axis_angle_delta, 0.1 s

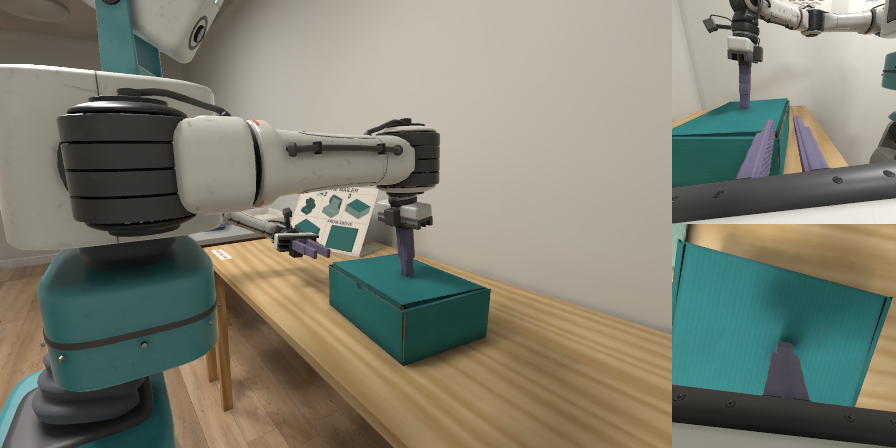R 593 8 135, 14 0 -99, 2 -100 0, 0. L 475 220 144, 1 -100 0, -99 -1 10, 30. Base. Camera 36 -558 405, 52 83 -20, 85 -53 0

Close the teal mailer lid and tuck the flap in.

right position: 0.0 0.0 -0.6; gripper: 0.1
left position: 0.0 0.0 0.0; rotation: -0.28 0.95 0.17 0.1
base: 0.0 0.0 0.0
